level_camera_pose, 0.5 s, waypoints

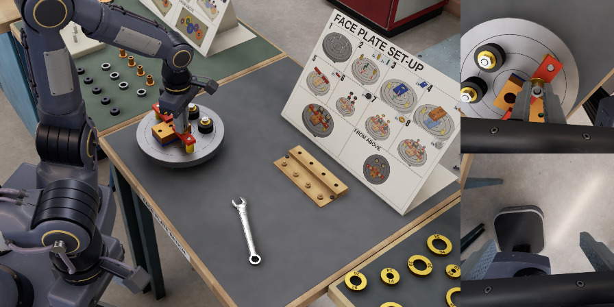R -198 736 414, 0 100 0, -35 0 -94, 110. L -130 928 1035, 0 100 0, -43 0 -90, 15. Base. Camera 1046, -1 70 71, 100 1 0
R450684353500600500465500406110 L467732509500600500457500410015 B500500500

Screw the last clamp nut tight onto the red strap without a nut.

R450684354500600500465500406110 L468732509500600500400500504000
